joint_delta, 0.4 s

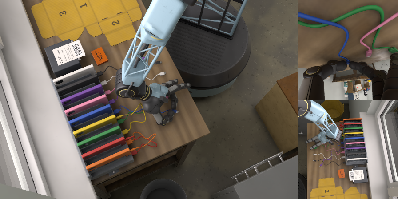R joints 1 64 -13 100 -117 -57 -66, 648 40 748, -14 62 -77, -99 -8 12, 5, tips 0 -16 157, 30 121 160, 0 12 160, -30 109 169. Torso joints 563. Camera 1074 108 2052, -31 -13 -94, -38 92 0

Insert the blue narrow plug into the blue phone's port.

R502497502504504502493495t500514492i500492506m500477485r500487507
